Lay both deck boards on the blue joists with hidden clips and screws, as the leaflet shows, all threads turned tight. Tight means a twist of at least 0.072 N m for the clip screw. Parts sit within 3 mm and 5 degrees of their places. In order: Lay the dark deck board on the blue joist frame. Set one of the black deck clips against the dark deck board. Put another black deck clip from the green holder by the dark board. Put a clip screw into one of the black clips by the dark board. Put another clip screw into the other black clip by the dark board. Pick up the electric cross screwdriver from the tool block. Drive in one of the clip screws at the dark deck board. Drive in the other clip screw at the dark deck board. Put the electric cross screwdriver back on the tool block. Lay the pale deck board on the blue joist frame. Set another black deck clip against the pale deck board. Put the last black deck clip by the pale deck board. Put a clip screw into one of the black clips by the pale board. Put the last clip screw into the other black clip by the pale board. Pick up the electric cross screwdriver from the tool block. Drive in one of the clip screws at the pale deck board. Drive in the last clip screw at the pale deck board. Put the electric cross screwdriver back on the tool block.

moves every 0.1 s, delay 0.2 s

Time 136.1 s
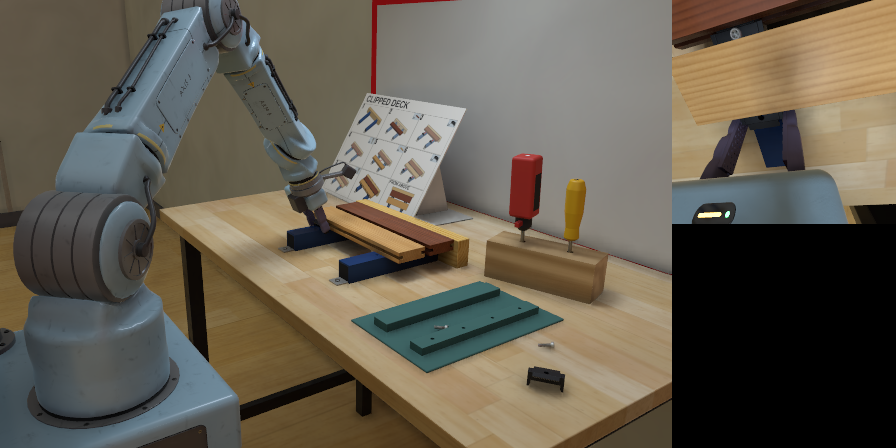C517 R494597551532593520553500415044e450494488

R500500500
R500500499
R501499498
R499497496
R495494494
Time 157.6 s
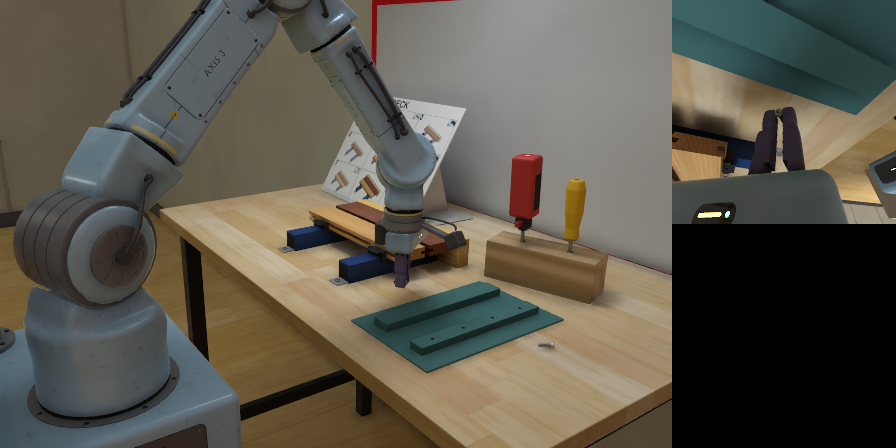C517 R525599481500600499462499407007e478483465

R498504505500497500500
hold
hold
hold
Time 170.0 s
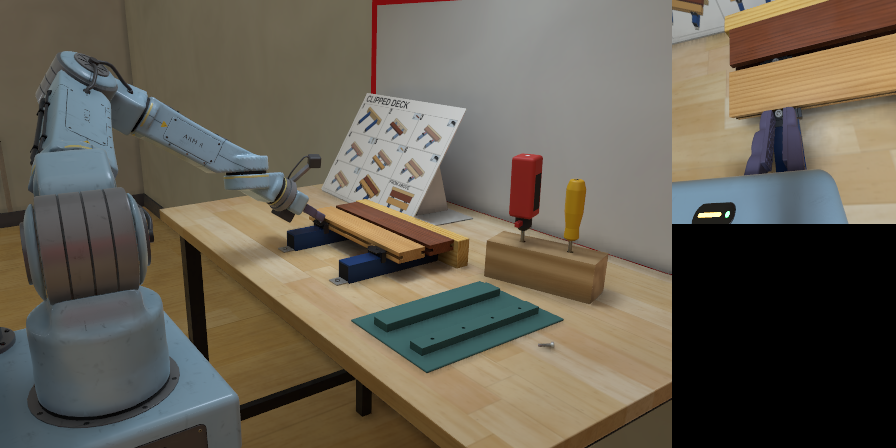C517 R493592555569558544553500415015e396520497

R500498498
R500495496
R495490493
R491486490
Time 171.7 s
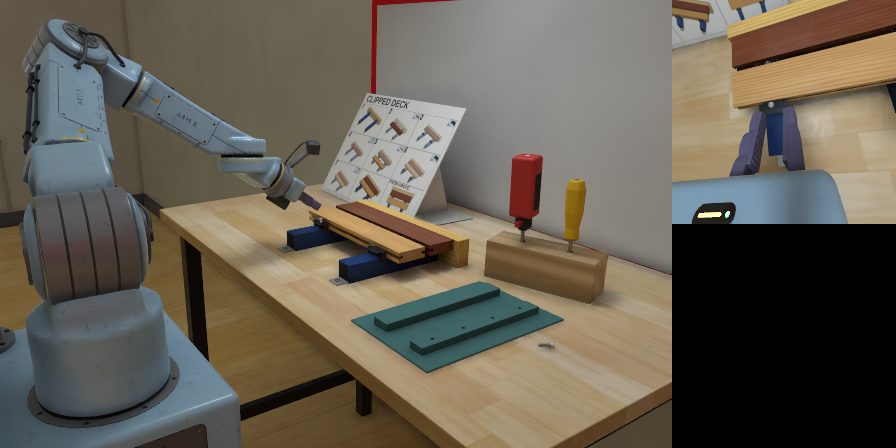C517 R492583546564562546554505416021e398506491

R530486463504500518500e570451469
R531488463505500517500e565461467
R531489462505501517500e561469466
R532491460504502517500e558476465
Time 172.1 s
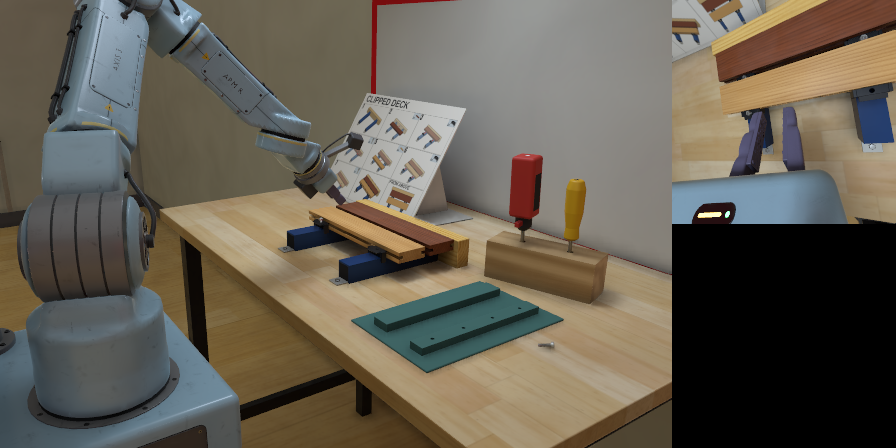C517 R504576531546573551552524418021e425483481

R533493459503503517500e551484469
R533496459502504517500e544492475
R533497459501505516500e539497481
R534499459500505516500e536502486
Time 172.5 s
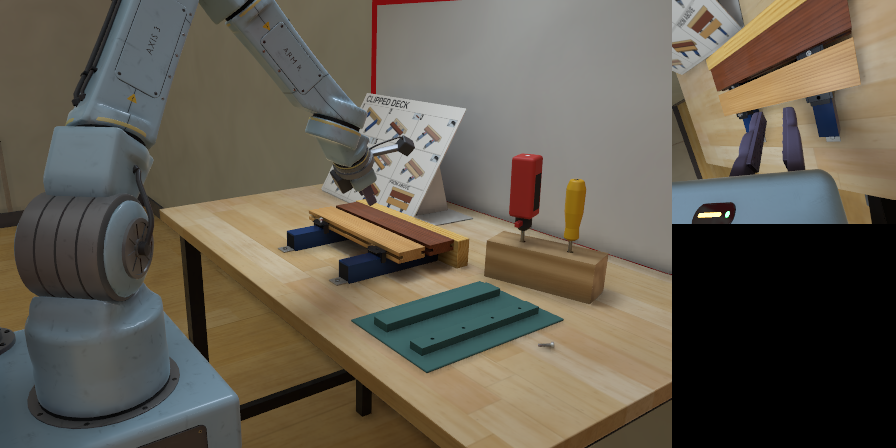C517 R517572514529578555541541419021e449473467

R534501458498506516500
R533503459496507515500
R533504459495507515500
R533506458494507515500
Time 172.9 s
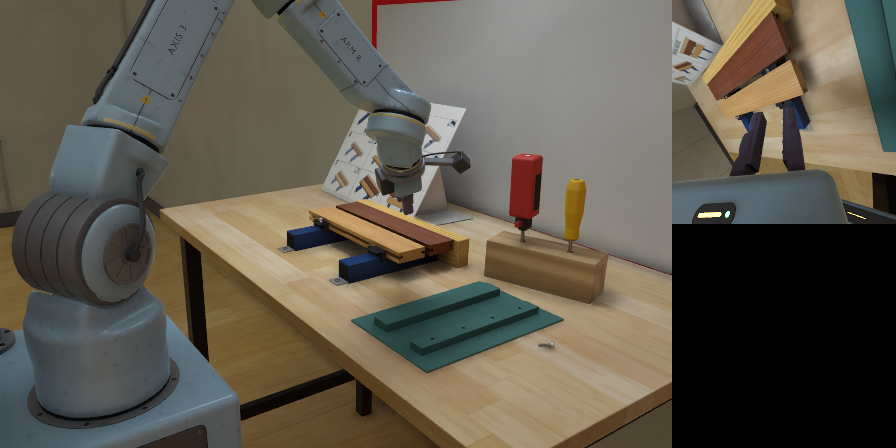C517 R532571496513584553524550416021e465473460

R533508459493507514500
R532509459492507514500
R532510459490506514500e537526497
R530512461489505514500
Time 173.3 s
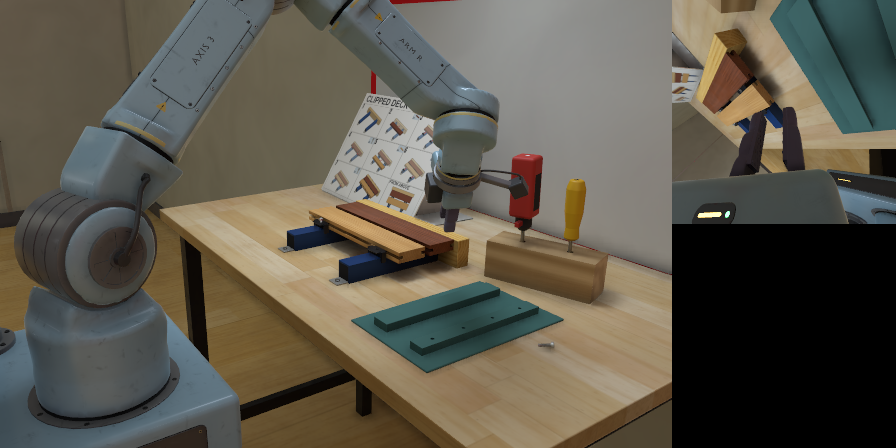C517 R544573480501589546506546412021e480479457

R528513463489505514500
R528515463489505514500
R526516465489503514500
R525517466488503514500
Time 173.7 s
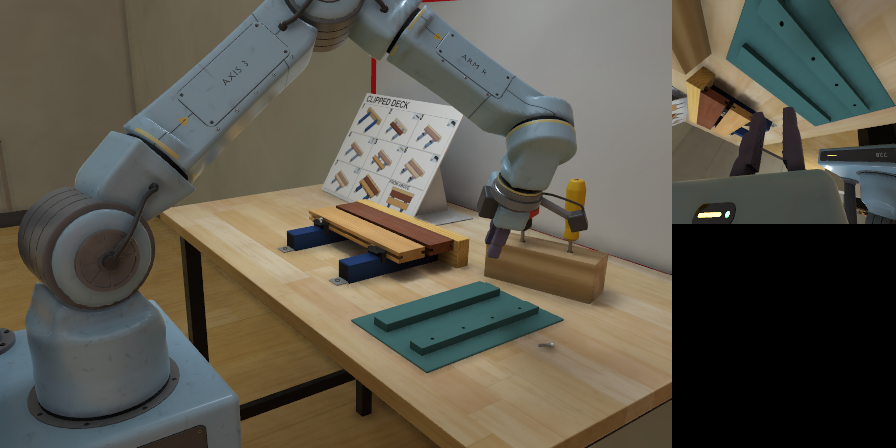C517 R559579460483593532488530405021e497491454

R523518469489502513500
R520517473490501511500
R514514480493501508500
R509509488495501506500
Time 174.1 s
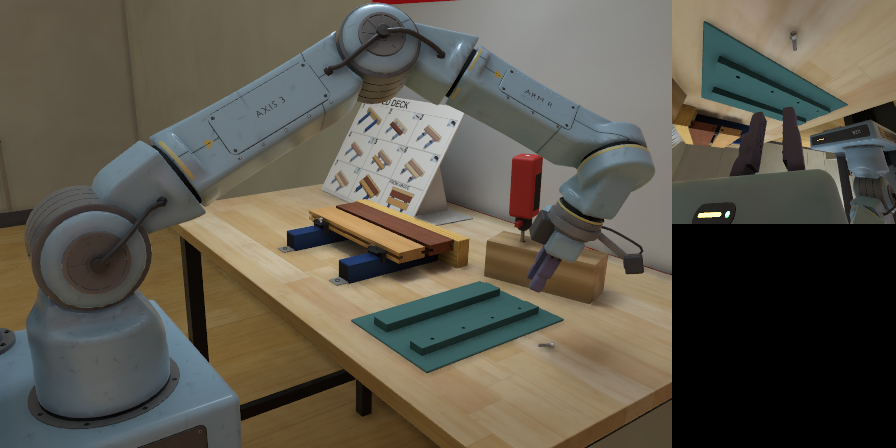C517 R570586446464592517479510403021e513507447

R504504495
hold
hold
hold
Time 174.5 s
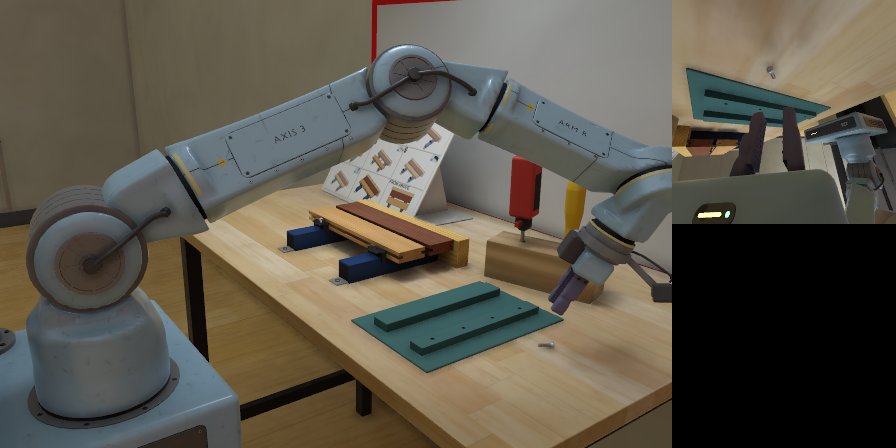C517 R574590439456589510478500403021e520517441

R500505500
R499512500
R499520501
R498524501
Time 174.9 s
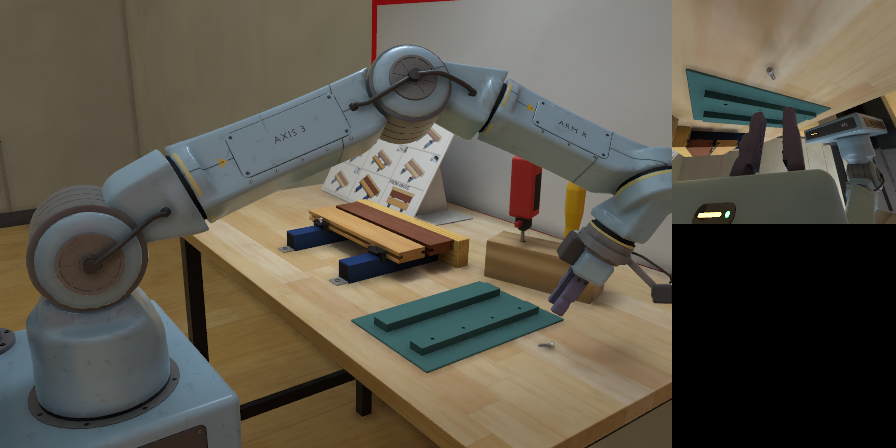C517 R574591439456589510478500403021e520517442

R498522501
R499515501
R500508500
hold
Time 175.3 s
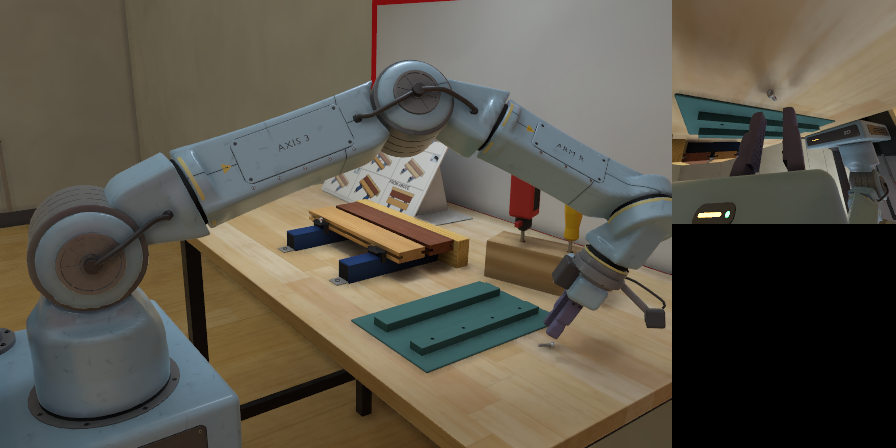C517 R574600440456589510478500403021e521522443

hold
hold
R499503502
R499506503
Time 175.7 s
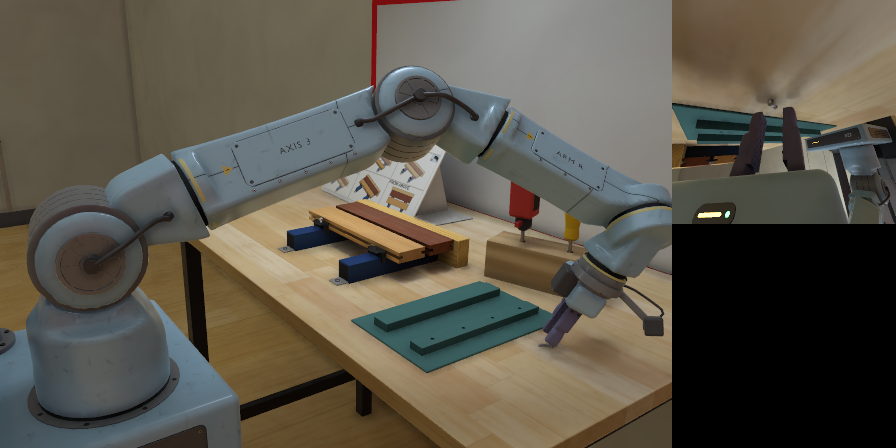C517 R574602440456589510478500402021e522523443

R499508503
R500508502
R500506503
R501502504
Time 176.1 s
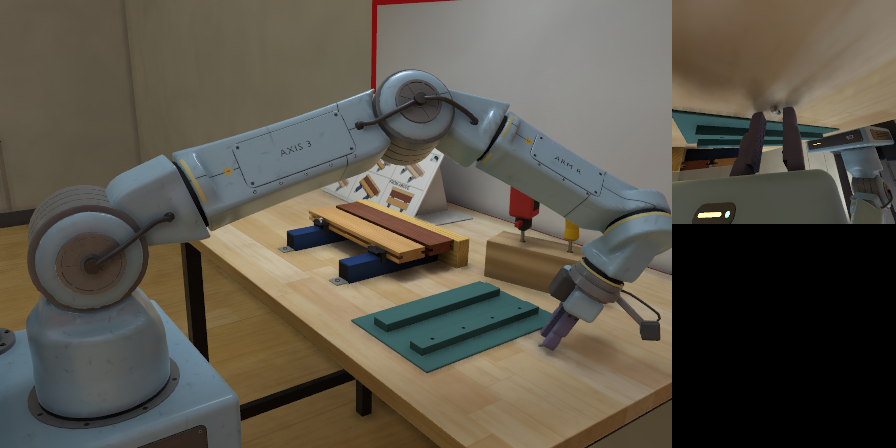C517 R573604441456589510478500403021e522524444

R501502505
R500502504500500500479
R500502502
hold
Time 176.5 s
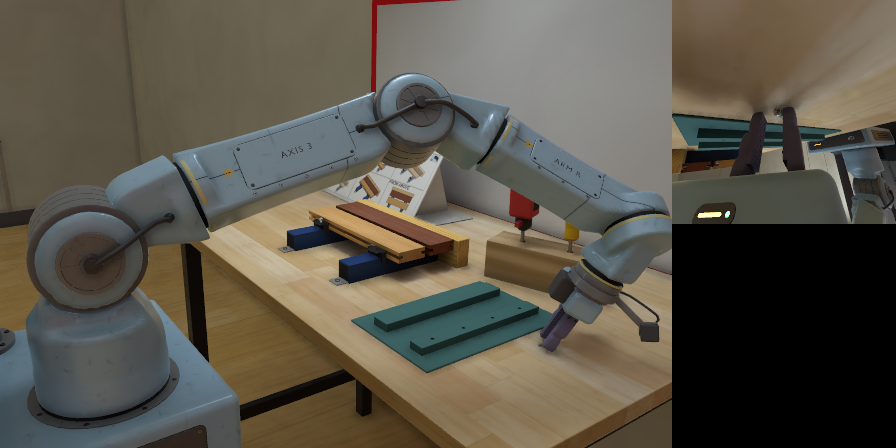C517 R574605442456589510478500403021e522526444

hold
hold
hold
hold
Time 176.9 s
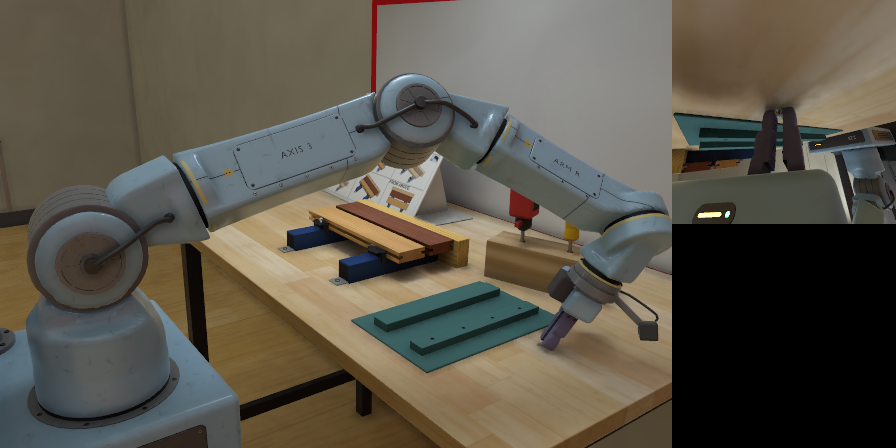C517 R574605442456589510478500402008e522526445

hold
R500498500
R499494499
R499486499
R500480499
R501483500
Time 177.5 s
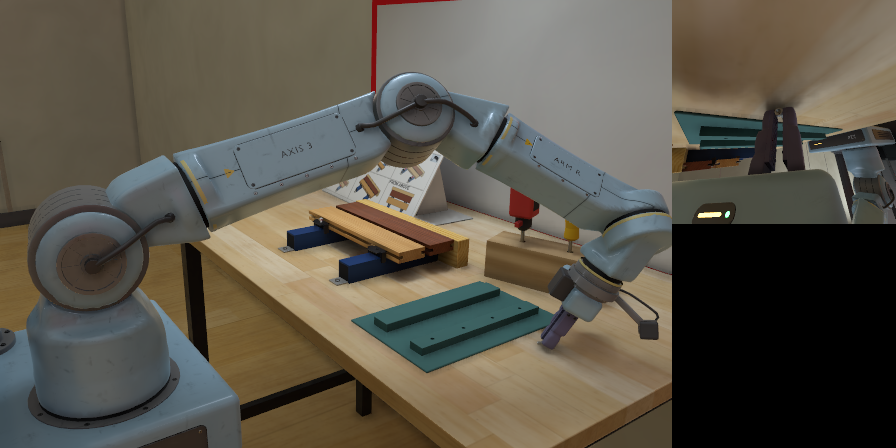C517 R573604442456589510478500403007e522525445

R500489500
R500495500
hold
hold
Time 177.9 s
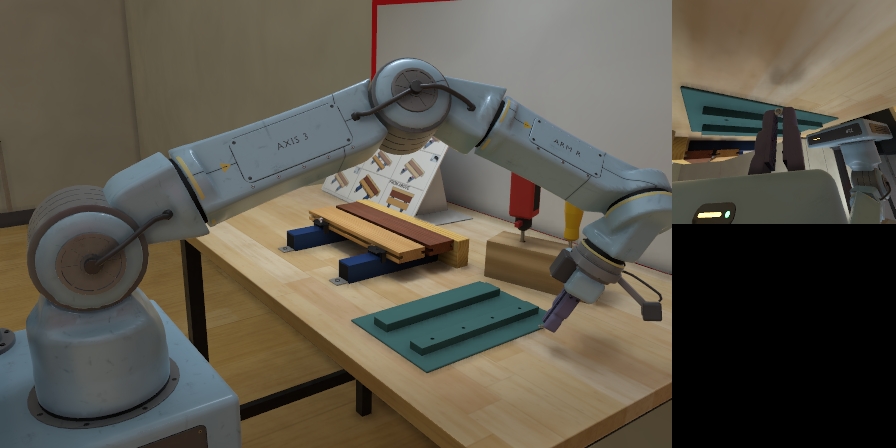C517 R573598442456589510478500402007e521521444

R497500503501499498500
R493499507501498495500
R487498515501496491500
R482499520502494488500
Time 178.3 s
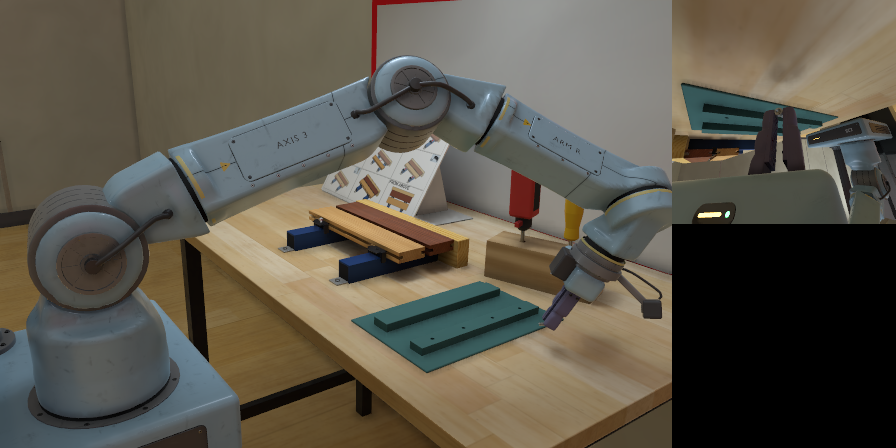C517 R573597442457590510478501402007e520520445

R478498524503493485500
R477497525503493483500
R476497526503493483500
R476497527503492483500
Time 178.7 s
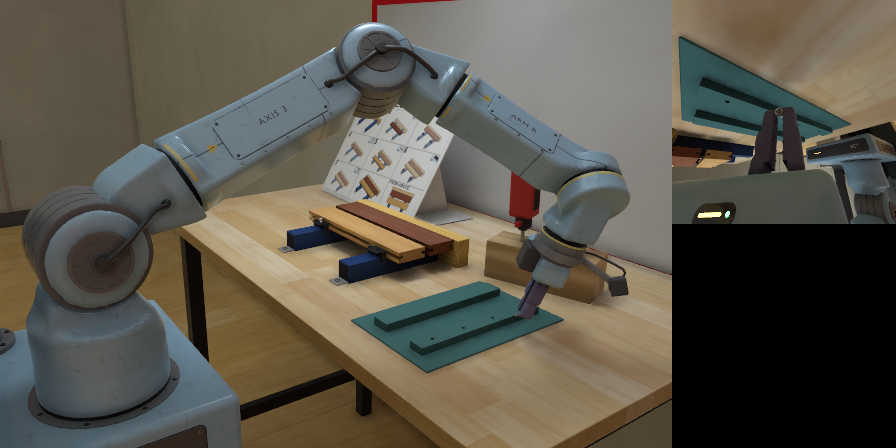C517 R566596450472595510487507401007e509509457

R476497527503492483500
R476497527502493483500e460479520
R476497527503493484500e461481517
R476496528503492483500e463480511
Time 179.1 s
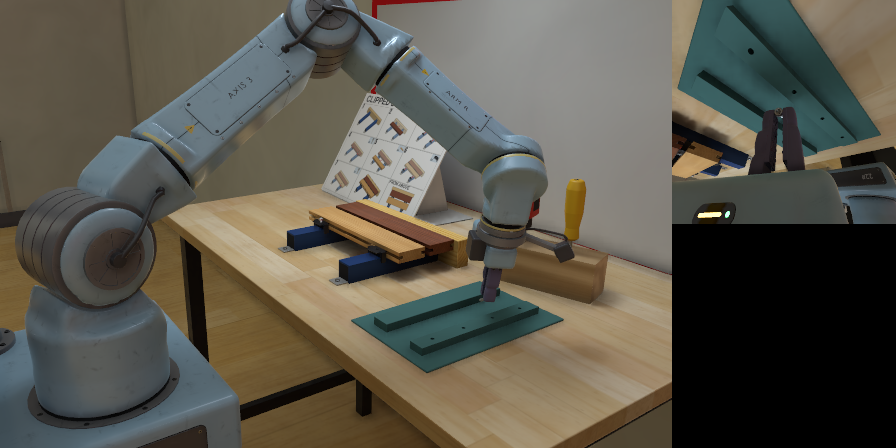C517 R555595462496599513501513401007e491497467

R476496527503492483500
R476496527503493483500
R478496525503493485500
R480496522502494487500
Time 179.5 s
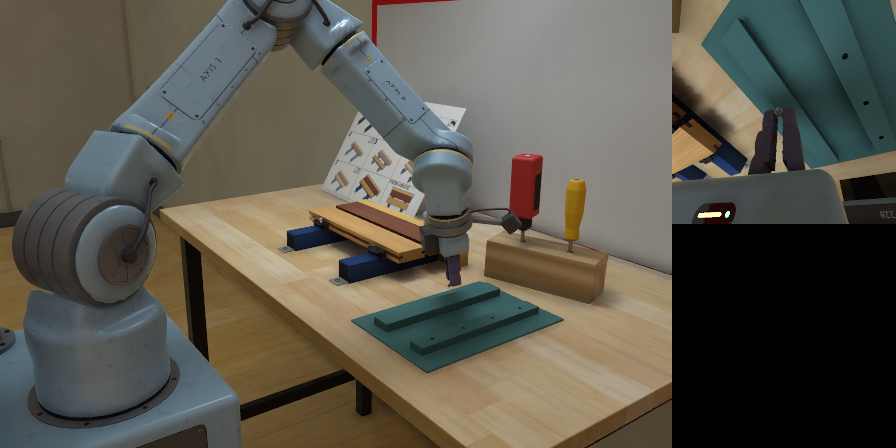C517 R545593474519596518516515402007e475488473

R481497520502494488500e474496509
R481498520502494488500e465506522
R482497521502494488500e460513529
R481496523502494486500
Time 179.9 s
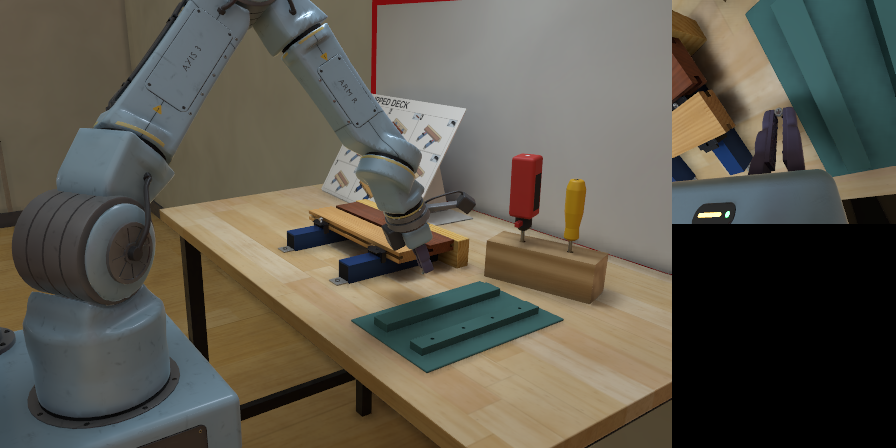C517 R536592484537590524527514405007e464483473

R478496525503494484500
R475496528503493483500
R475495528503492483500
R476494526503492483500
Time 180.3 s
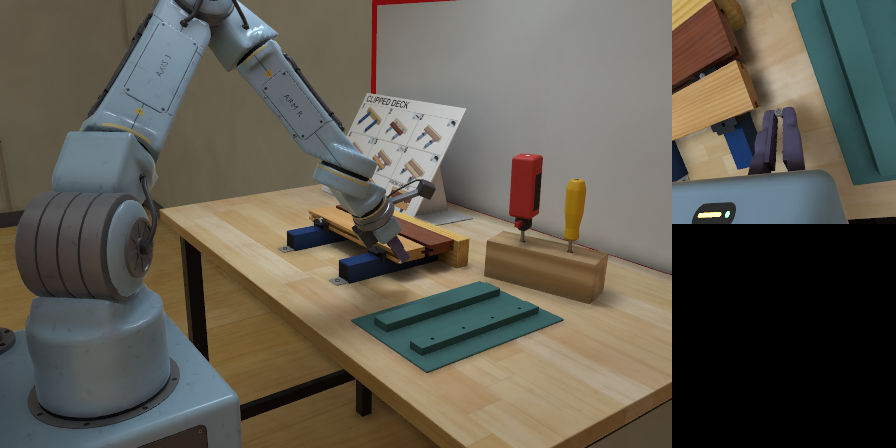C517 R528591492550582530537511408007e444490486

R477495525503493484500
R482497521503495488500
R488498514502497492500
R494499507501498496500
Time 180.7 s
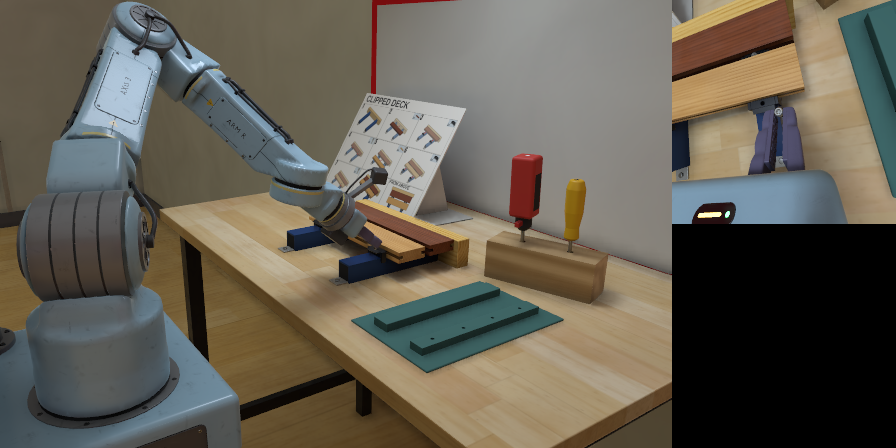C517 R517588505566564540550502414007e420504496

hold
hold
R500501500500500500500
R500500500
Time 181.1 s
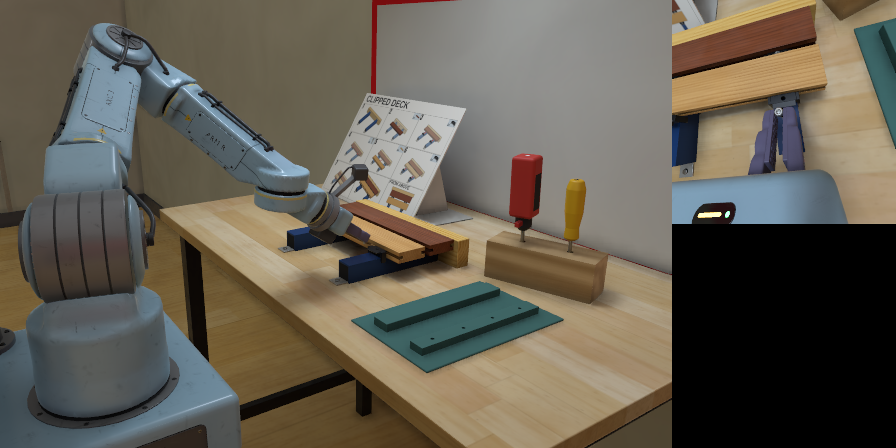C517 R513587509569558544553500415007e412510497

R501500501
R506501503
R510502506
R513502507
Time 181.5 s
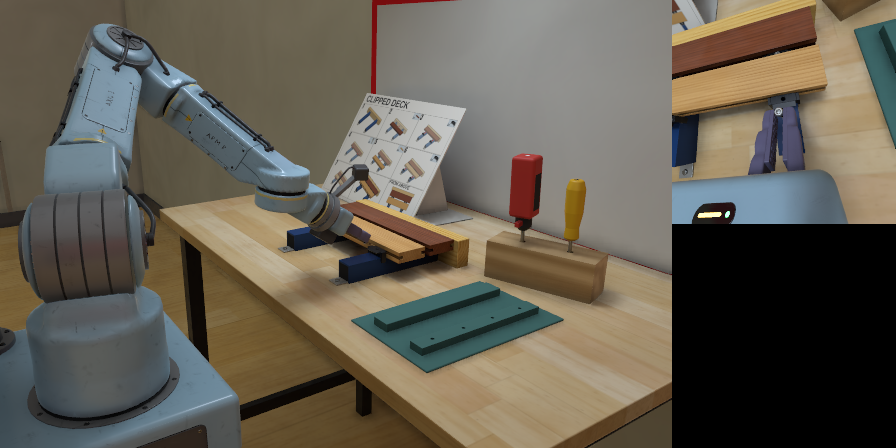C517 R514587509569558544553500415007e412510498

R512502507
R508503504
R503503501
R500502500
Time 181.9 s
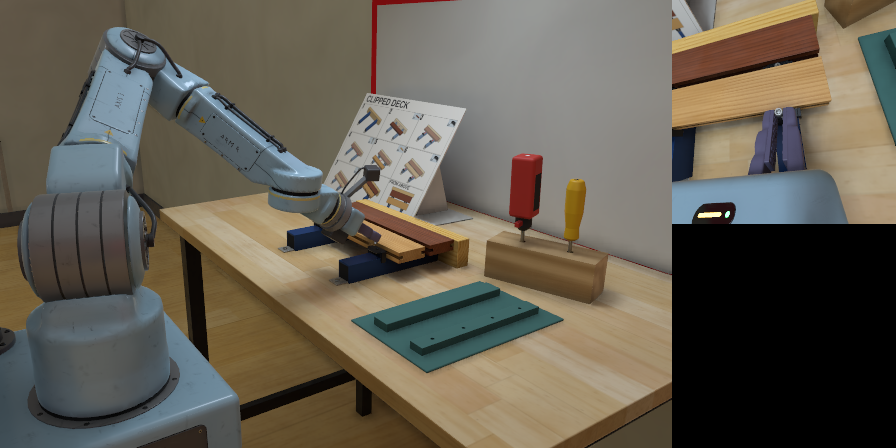C517 R519588512569558543553500415007e417511499

hold
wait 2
R500501500
R500503500
R500504500
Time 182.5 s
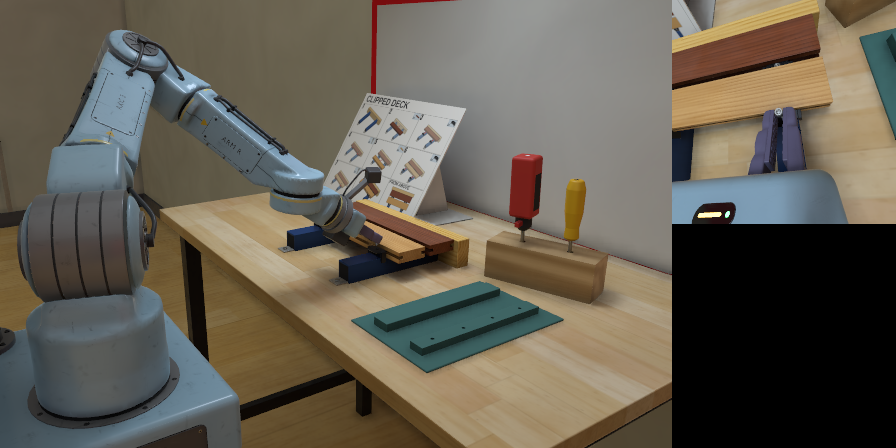C517 R519589512569558544553500415007e417512500

R500504500
R500503500
R500503500
hold
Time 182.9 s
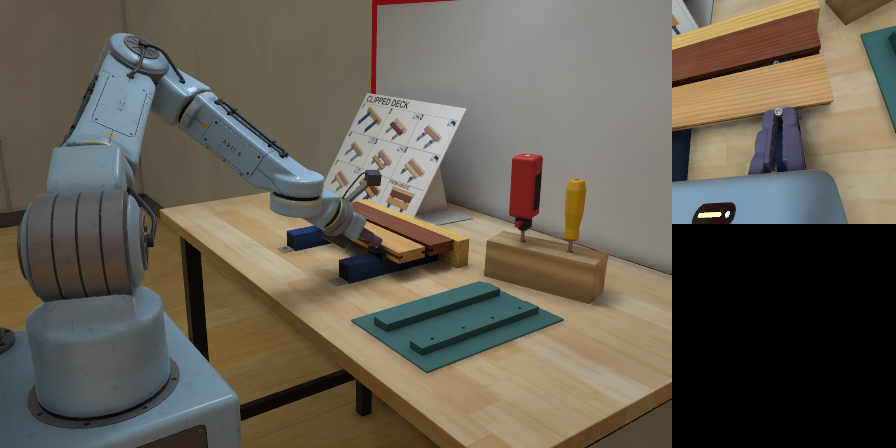C517 R519590512569558543553500415007e417514500

hold
R500502500
R500503500500500500510
hold
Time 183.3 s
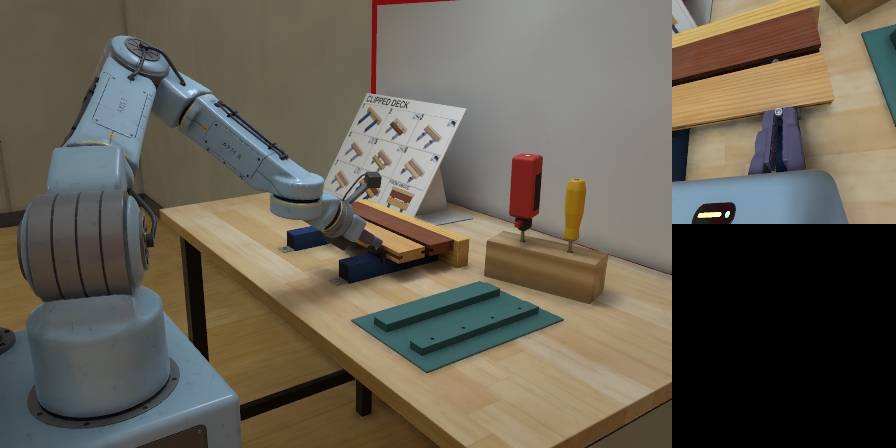C517 R519591512569558544553500415007e417514501

hold
hold
hold
R500498498
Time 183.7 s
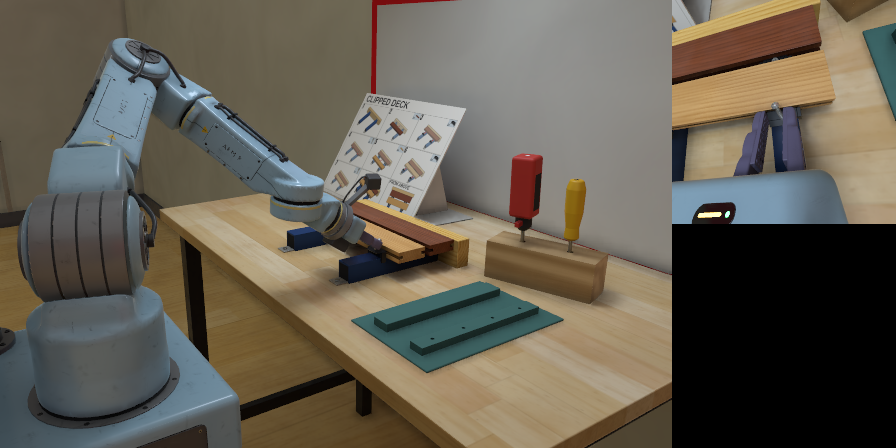C517 R519592512569558544553500415018e417515501

R500495496
R495490493
R490486491
R490487491
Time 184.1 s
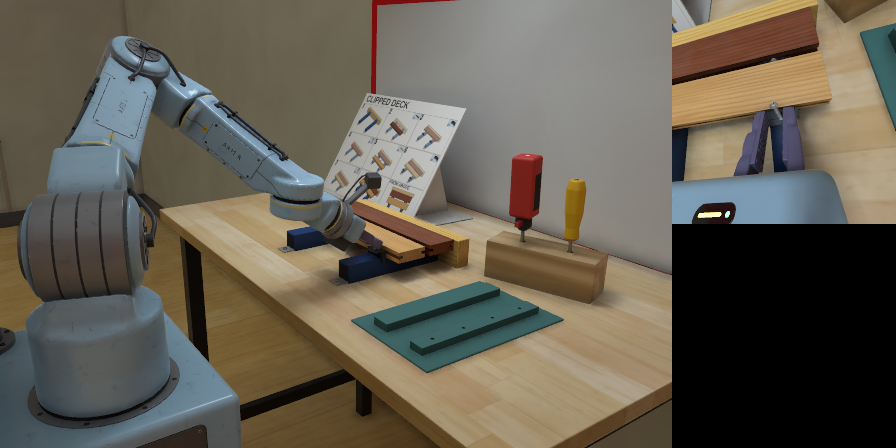C517 R519591511569558544553500415018e418514500

R493491493
R497496496
R499498499
hold
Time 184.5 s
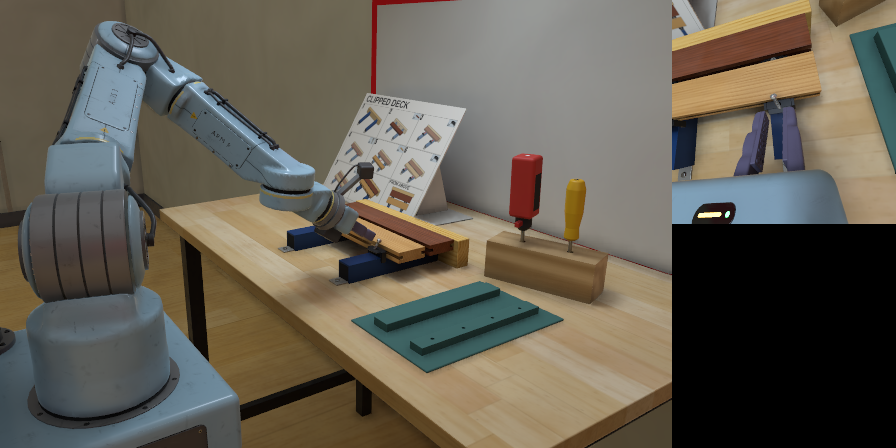C517 R515586508569558544553500415018e414509497

hold
R501501501498500502500
R502501502497499504500
R503501502495497507500
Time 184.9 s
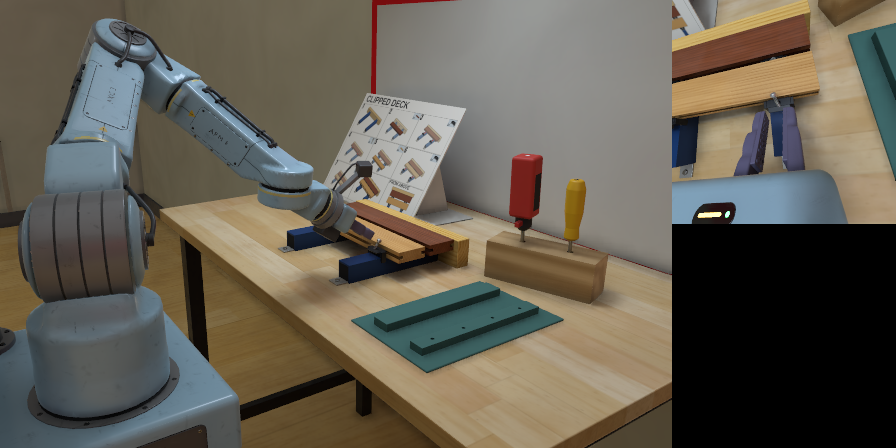C517 R515585507569558544553500415018e414508497

R503502503492496510500
R505503503490496512500
R505502504489496513500e544460474
R504501503490496512500
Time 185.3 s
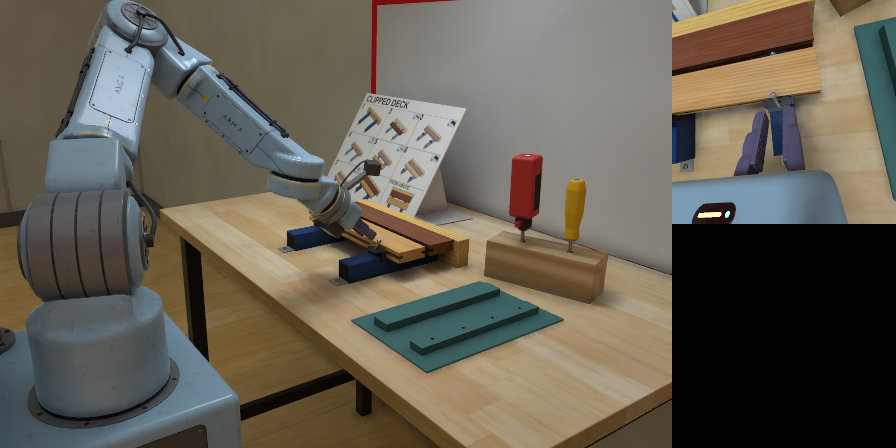C517 R516586508561568541556499417018e421500493

R503500502492496510500
R502501502493497508500
R502500502495497507500
R501499502496497506500e524489484
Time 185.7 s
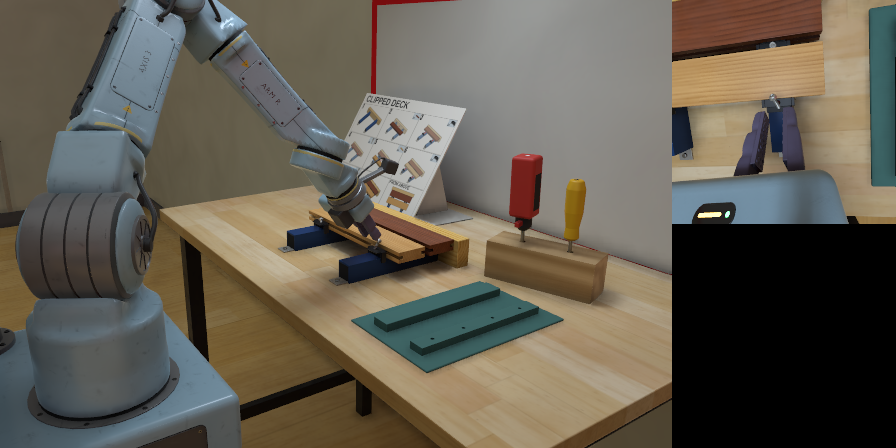C517 R517587510546582533562497421018e439485483

R502499502496498506500
R502501502496498505500e509500498
R502501501496498505500
R502501501495498506500
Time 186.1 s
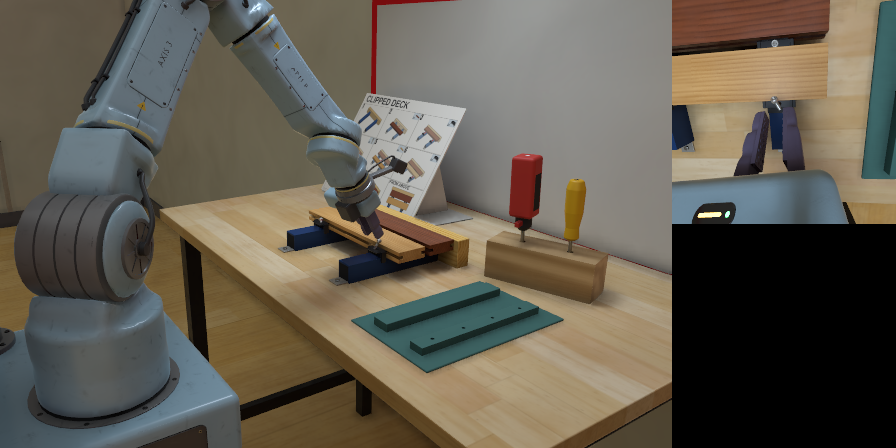C517 R518587511537588529565498424018e449480476

R502502502492497509500
R504502503490496512500
R504501502489495513500
R504500501490496511500
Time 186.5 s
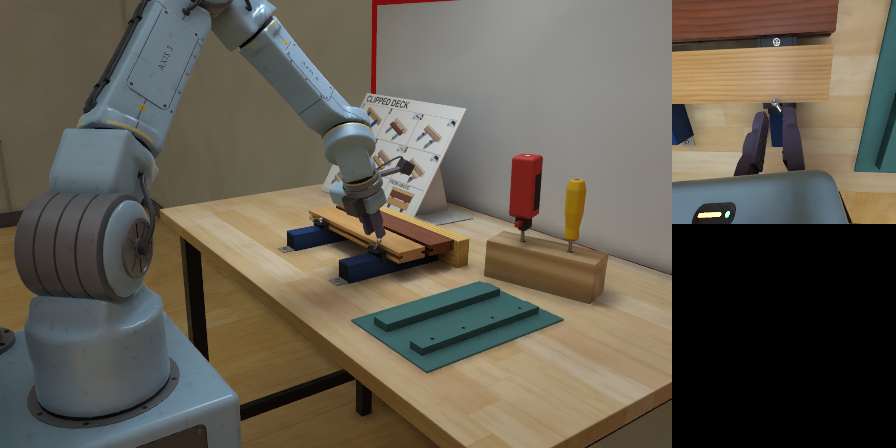C517 R519587512527594523568498426018e449484480

R503500501493498507500
R502501501496499505500
hold
R500500500
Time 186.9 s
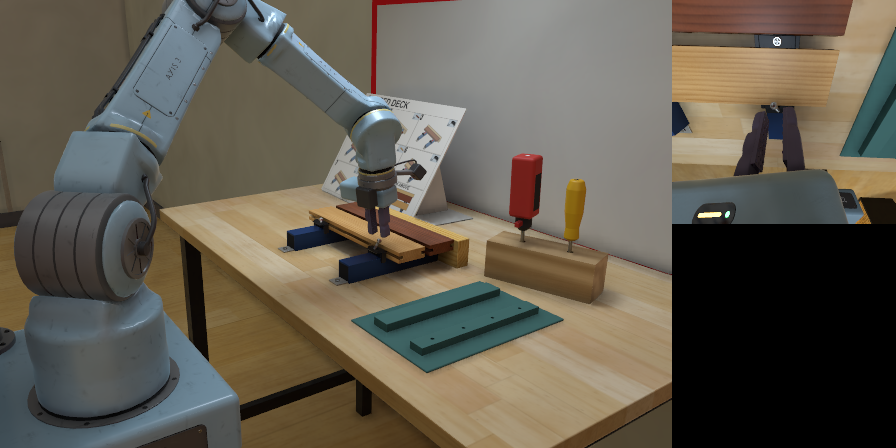C517 R521587512511599510572499430018e452490485

hold
hold
hold
R499503501500499500500
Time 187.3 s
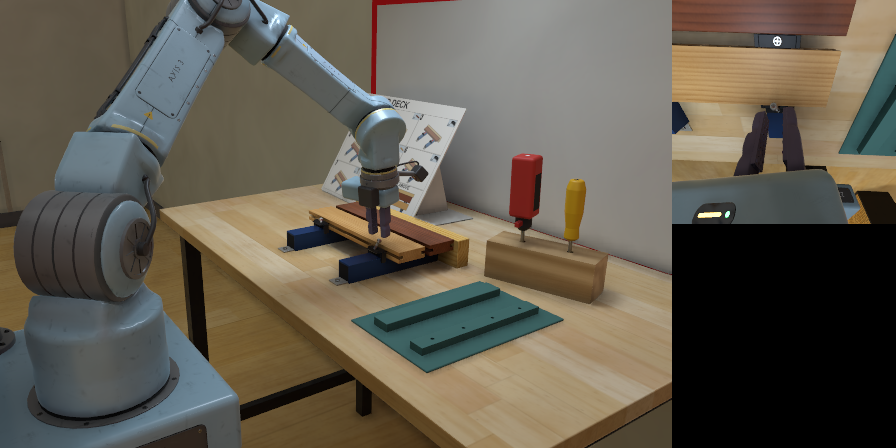C517 R521588512508599509572500431018e453491485

R499507502500498500500
R499509502
R499508502
R497505502
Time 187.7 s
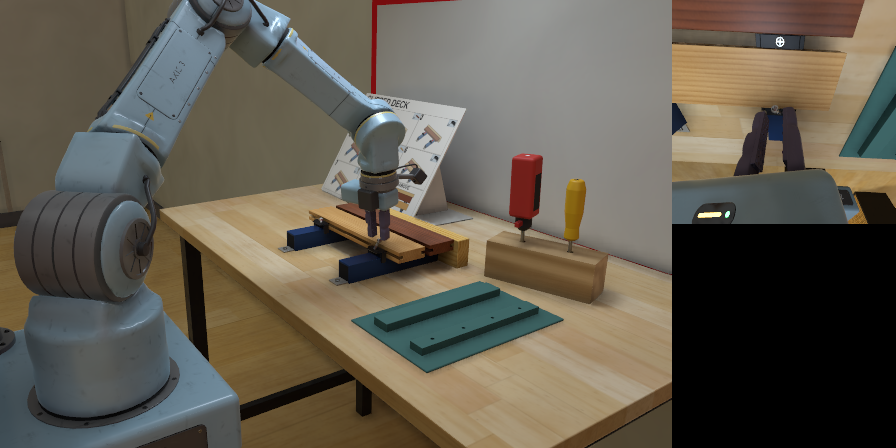C517 R521589513508599509573500432018e453492486

R497502502
R498500502
hold
hold
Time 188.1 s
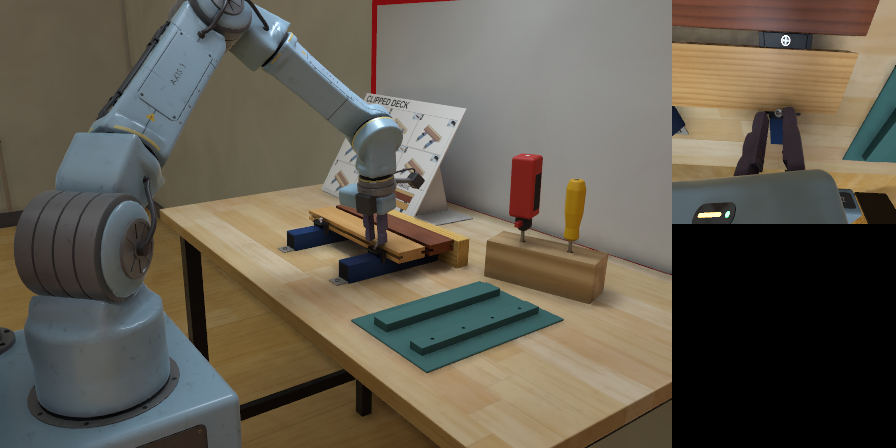C517 R520591514508599509573500432018e453493486

R500500500500500500482
hold
hold
hold
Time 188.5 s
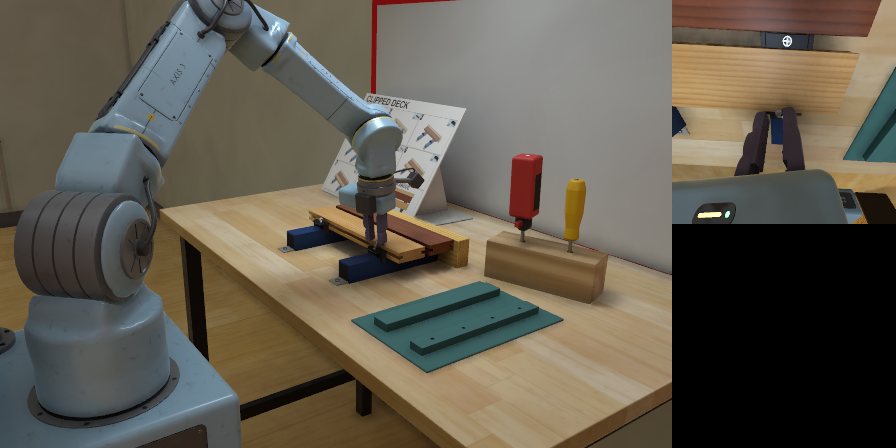C517 R520591514508599509573500432017e453493487

hold
hold
hold
hold
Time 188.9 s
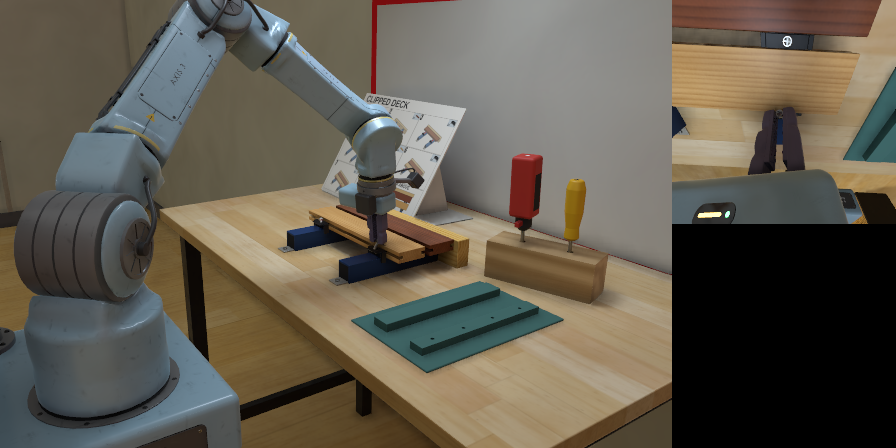C517 R520591514508599509573500432007e453493487

R500495500
R500491500501500498500
R499492499505502495500
R497496499508503491500
R496497498510504488500
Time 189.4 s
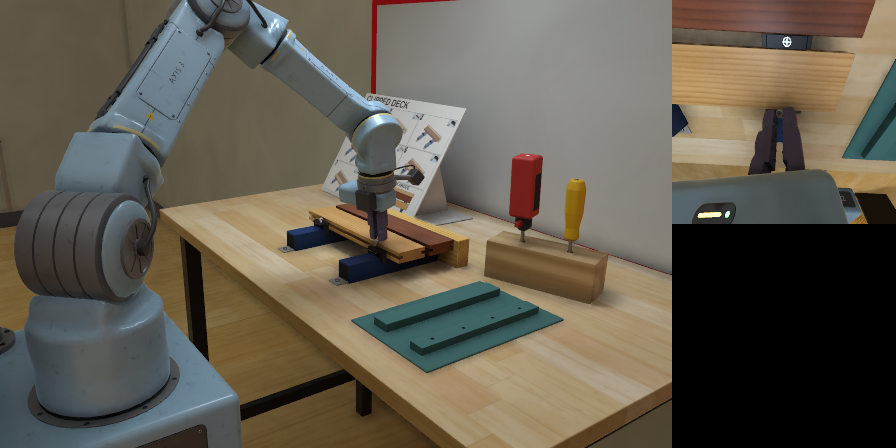C517 R520589514509599509573500432007e452492486

R496499497510505487500
R497500497508504490500
R498500498505503494500
R499499499504502496500
